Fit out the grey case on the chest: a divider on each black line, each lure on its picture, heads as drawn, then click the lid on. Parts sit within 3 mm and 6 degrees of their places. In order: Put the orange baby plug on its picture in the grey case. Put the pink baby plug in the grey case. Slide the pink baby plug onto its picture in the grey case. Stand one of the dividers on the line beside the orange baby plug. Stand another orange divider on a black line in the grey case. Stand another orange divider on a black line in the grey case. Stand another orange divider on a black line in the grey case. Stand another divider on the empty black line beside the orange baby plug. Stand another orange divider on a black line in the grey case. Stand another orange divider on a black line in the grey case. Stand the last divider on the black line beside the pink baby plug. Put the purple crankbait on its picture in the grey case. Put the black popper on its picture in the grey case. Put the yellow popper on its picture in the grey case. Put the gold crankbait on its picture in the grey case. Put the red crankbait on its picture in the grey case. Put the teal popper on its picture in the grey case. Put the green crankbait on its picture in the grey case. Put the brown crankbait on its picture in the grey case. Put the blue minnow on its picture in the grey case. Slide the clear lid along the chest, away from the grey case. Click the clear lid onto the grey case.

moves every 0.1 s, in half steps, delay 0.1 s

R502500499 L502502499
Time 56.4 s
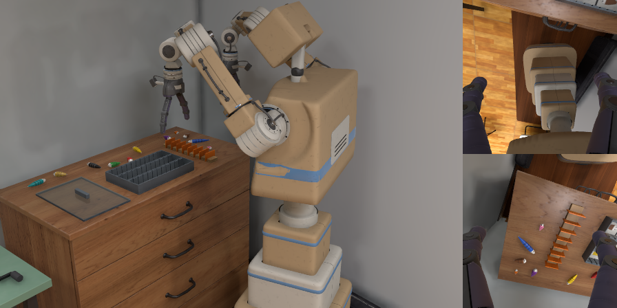C522 R496651776500600500456500410126t500426646i500574647e522574727 L451642672500600500544500590126t500575646i500426647e473570619

R502496499 L502496499
R501484497e496490500 L502484496e508476497
R502474496e490482499 L502474496e508462495
R503476498e491484501 L501476497e508464497
Re492498503 Le508484497
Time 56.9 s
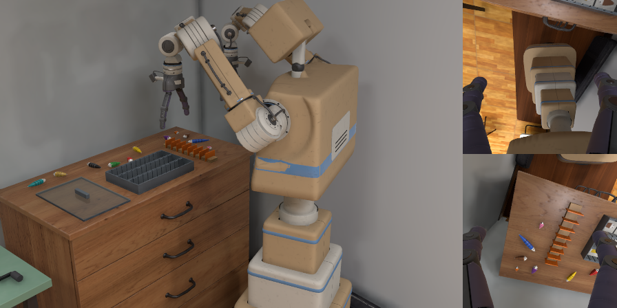C522 R496647776500600500456500410126t500426646i500574647e521571727 L451637671500600500544500590126t500575646i500426647e475564618

hold
hold
hold
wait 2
B500499504
B501498511
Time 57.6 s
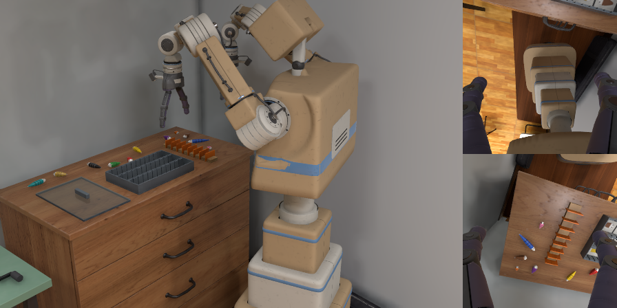C522 R496647776500600500456500410126t500426646i500574647e520571727 L451637671500600500544500590126t500575646i500426647e476564618

B503498518
L502502499 B504497526
B504495534
B504494540
B506494546
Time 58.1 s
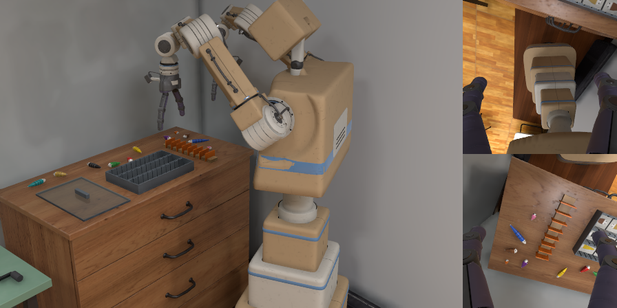C522 R483647773500600500465500406126t500426646i500574647e510571726 L448637664500600500535500594126t500575646i500426647e478564613

B507493552
B507492558
B508491565
B509490570
B510490573
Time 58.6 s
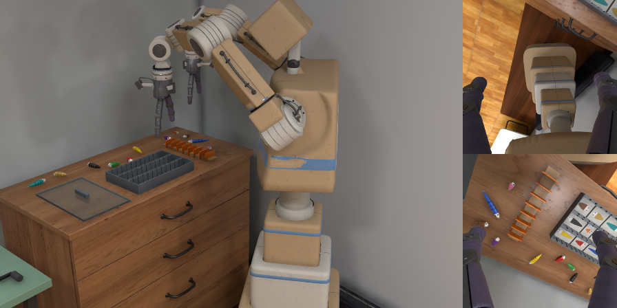C522 R455647761500600500486500401126t500426646i500574647e491571721 L445637647500600500514500599126t500575646i500426647e486564603

B510490575
B510490578
B510489582
B510489582
B511489581
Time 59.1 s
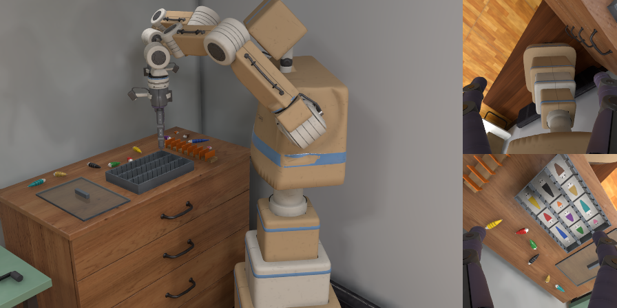C522 R422647735500600500516500401126t500426646i500574647e468571707 L446637623500600500484500599126t500575646i500426647e498564593

B511489582
B511489583
B510489581
B509490576
B509490574
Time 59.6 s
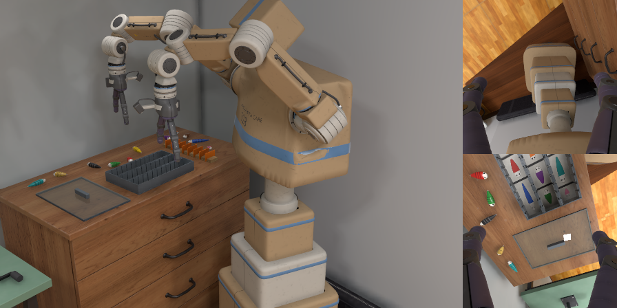C522 R397647699500600500546500411126t500426646i500574647e450571687 L454637600500600500455500589126t500575646i500426647e514564587

B509490571
B509491567
B508492561
B507492557
B506493550
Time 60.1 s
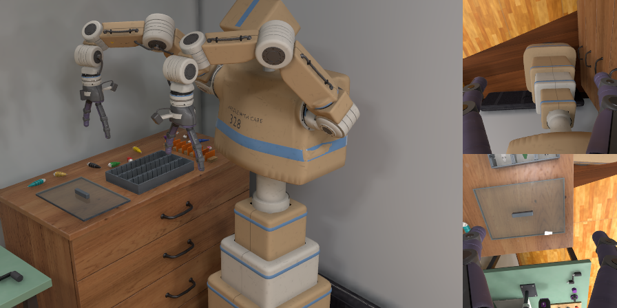C522 R386647661500600500568500427126t500426646i500574647e440571667 L468637582500600500432500573126t500575646i500426647e527564586

B506494543
B505494538
B504495530
B503497523
B502498516
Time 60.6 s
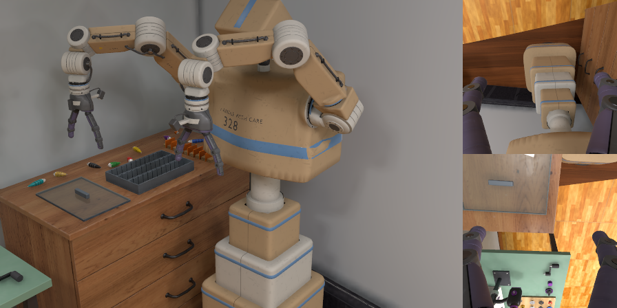C522 R384647644500600500577500436126t500426646i500574647e437571656 L475637576500600500423500564126t500575646i500426647e534564587

B501499508
hold
hold
hold
R500502504503498501500
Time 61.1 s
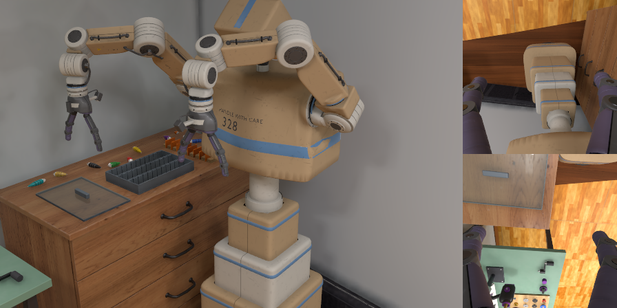C522 R384647641500600500578500438126t500426646i500574647e437571654 L477637575500600500422500562126t500575646i500426647e534564587

R496506509506496501500
R493510516508494502500
R490512525514490503500
R484514534518486503500
R479516542524482501500
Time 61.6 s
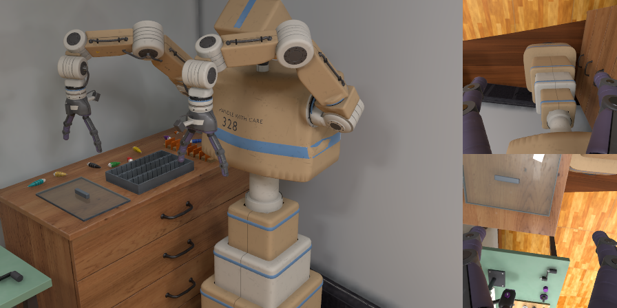C522 R381649647498599511583507445126t500426646i500574647e436575652 L477637575500600500422500562126t500575646i500426647e534564587

R476516548530480502500e491520489
R476516555536478501500
R476512563541474498500
R471508567546470495500e487540480
R471502570551468491500e490542480
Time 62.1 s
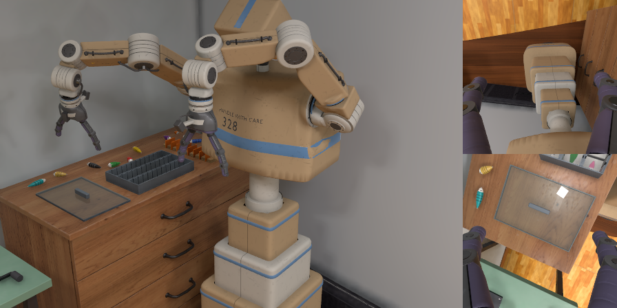C522 R372652665493588547594521475126t500426646i500574647e433583648 L477637575500600500422500562126t500575646i500426647e534564587

R472494572555468487500e489552479
R474486568559470482500e488554481
R478478566565470476500e490562480
R482470558568472469500e492570479
R487462546570476465500e495574484
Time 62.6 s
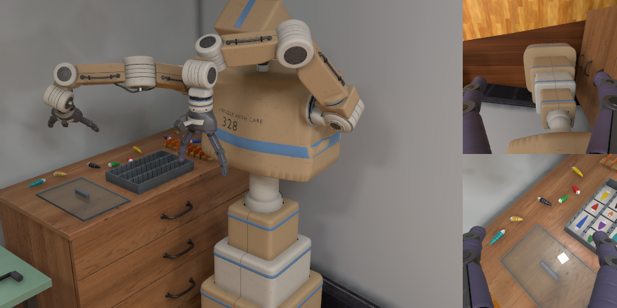C522 R366646682491555583600505507126t500426646i500574647e430599643 L477637575500600500422500562126t500575646i500426647e534564587

R491456531573482462500e498578485
R501452516577490457500e498582489
R509450499581498456500e502594492
R517448485584508461500e503604498
R525448472585516482500e503610508
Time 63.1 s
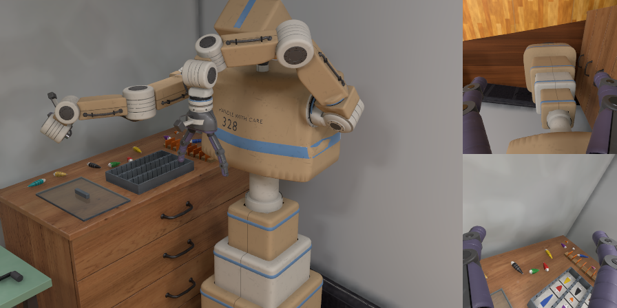C522 R366630685495489599592460500126t500426646i500574647e430622640 L477637575500600500422500562126t500575646i500426647e534564587

R528448469581512516500e500608519
R525446472571498550500e494594528
R521442477566476575500e488580534
R520438476561456587500e486568537
R524442466562442588500e488564541
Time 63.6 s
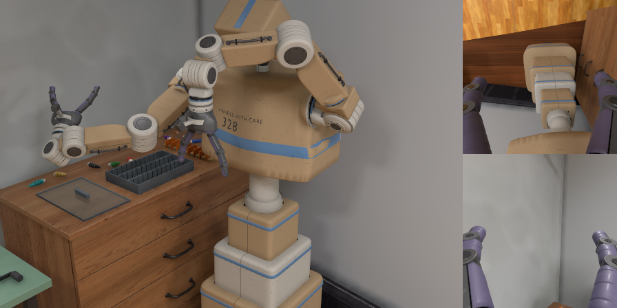C522 R372613677512433573599513497126t500426646i500574647e428645647 L477637575500600500422500562126t500575646i500426647e534564587

R531450455566430586500e488562545
R538460443572422580500e489560550
R540470440575418571500e487560558
R540480444579416562500e477562573
R536484456582422552500
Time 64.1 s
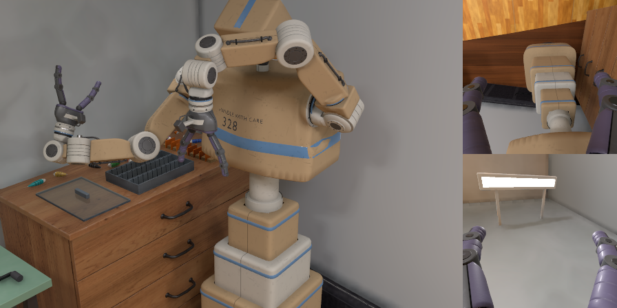C522 R382602661529411534544544578126t500426646i500574647e425662662 L477637575500600500422500562126t500575646i500426647e534564587

R528486469582434541500
R522488472582446529500
R520496468580456518500
R523508462576466509500
R523520455573476504500
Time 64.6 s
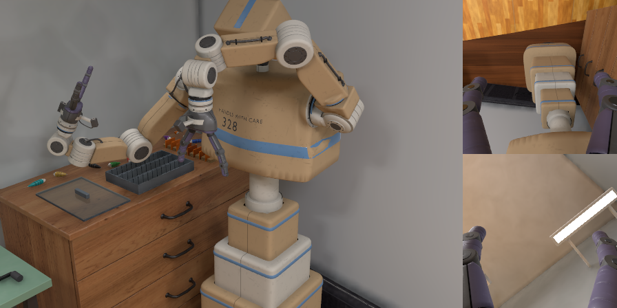C522 R389601649545412484493479598126t500426646i500574647e413668696 L477637575500600500422500562126t500575646i500426647e534564587

R522530453570486503500
R518538453567498505500
R511544458561510511500
R503548463555522520500
R497552469553530533500e473396585
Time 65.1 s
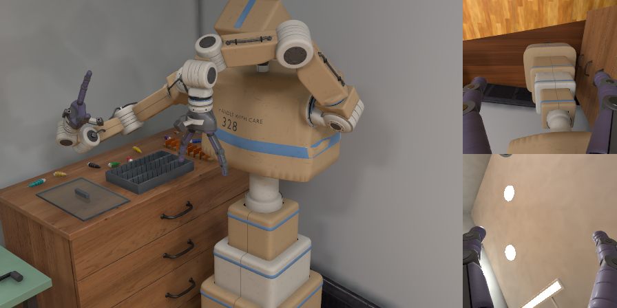C522 R392613636548438438498428570126t500426646i500574647e403652724 L477637575500600500422500562126t500575646i500426647e534564587

R492560479551532544500e483392579
R489570493550532554500e493390568
R484580512551530562500e504384566
R481586533550524565500
R477590557551518567500
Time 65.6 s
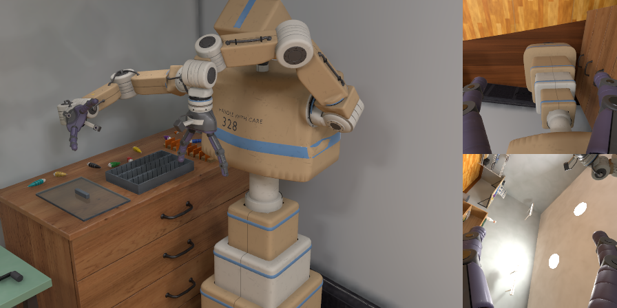C522 R387635635542499409553419525126t500426646i500574647e402623742 L477637575500600500422500562126t500575646i500426647e534564587

R477590580553512566500
R478584601555506562500e537402536
R480576619555500558500e542416533
R481564632556496552500e545420526
R488550640555492546500e548422520
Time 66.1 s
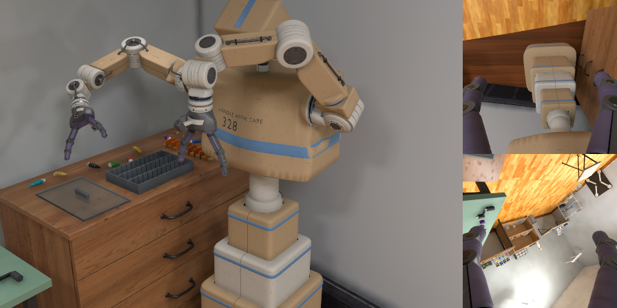C522 R379660668518566427592462488126t500426646i500574647e413598753 L477637575500600500422500562126t500575646i500426647e534564587

R497538641553488540500e546430513
R503524640552486534500e546438509
R510512636549486526500e545444505
R515504630546488521500e543450501
R521494619543488516500e540456501
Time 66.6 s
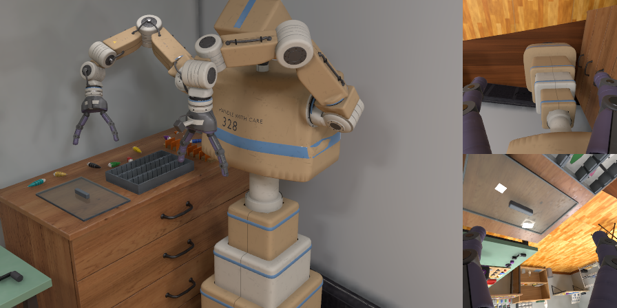C522 R380666704503592461599491488126t500426646i500574647e427582756 L477637575500600500422500562126t500575646i500426647e534564587

R524488610540488511500e537462498
R527486599535488507500e533468496
R527486585530490502500e529472494
R526484571527490502500e525476494
R523486556522492501500e520480494
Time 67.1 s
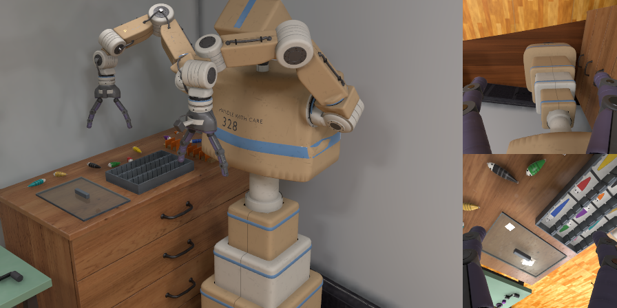C522 R387662733500600493600500497126t500426646i500574647e436574756 L477637575500600500422500562126t500575646i500426647e534564587

R518488543514494500500e516484495
R514492529510498501500e510490496
R511496517507498500500e505494497
hold
R503500501
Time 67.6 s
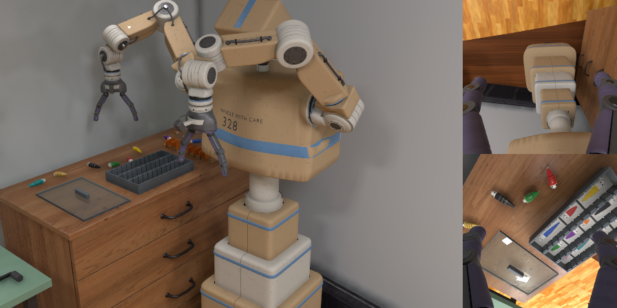C522 R390660739500600500600500500126t500426646i500574647e439571755 L477637575500600500422500562126t500575646i500426647e534564587

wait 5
R504502500
hold
hold
R513514520502506499500t500504500i500495500e506520520
R525528543503512501500t500512500i500488500e516530533
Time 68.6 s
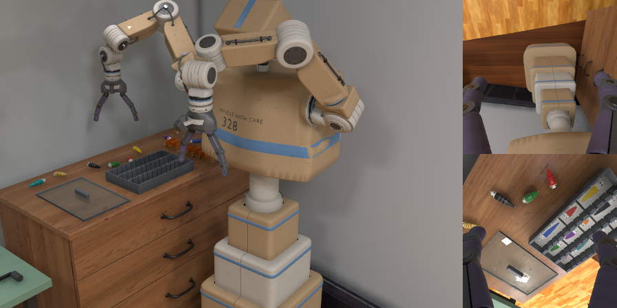C522 R390660739500600500600500499126t500426646i500574647e440573757 L477637575500600500422500562126t500575646i500426647e534564587

R533542564504516500500t500512500e527524532
R543550579506520499500t500510500i500489500
R548552588506522499500t500507500i500489500
R548550592507522500500t500505500i500489500
R549548597507524500500t500505500i500489500
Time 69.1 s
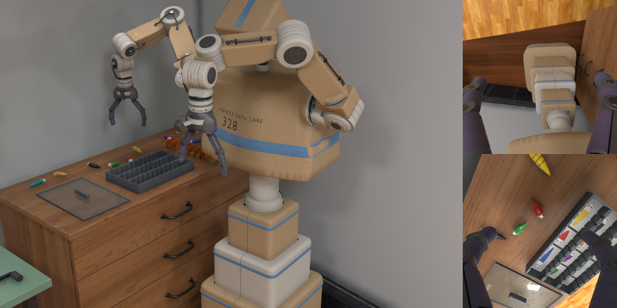C522 R400673759501600504598499481098t500441647i500556647e449580765 L477637575500600500422500562126t500575646i500426647e534564587

R549548597509524499500t500506500i500489500
R551544596508524497500t500507500i500489500
R551540596508524497500t500508500i500489500
R549538597508522497500t500508500i500489500
R548534595508522497500t500508500i500488500
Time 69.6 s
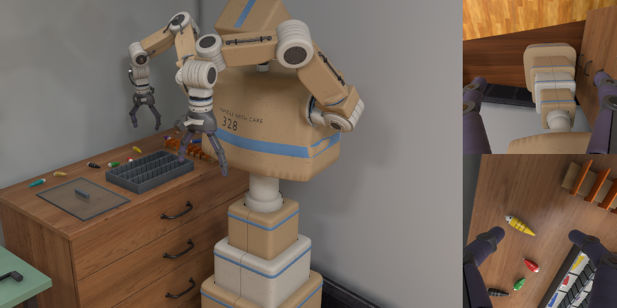C522 R414685786505599509592499460072t500451646i500540647e455586770 L477637575500600500422500562126t500575646i500426647e534564587

R549532597508524497500t500508500i500488500
R548530595508524497500t500508500i500489500
R547526593508524497500t500511500i500494500
R546522596505524497500t500512500i500496500
R545518590505522497500t500512500
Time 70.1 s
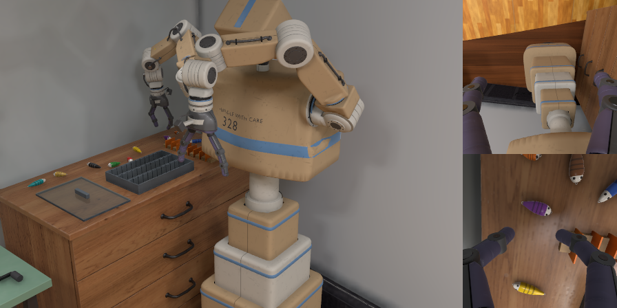C522 R427693813510599513580499440044t500465647i500526647e454595773 L477637575500600500422500562126t500575646i500426647e534564587

R539514582507520496500t500508498i500487496
R530510564505516497500t500504500i500499500e483546506
R520508544504510500500e483538506
R511504521503506501500
R503500508502502499500
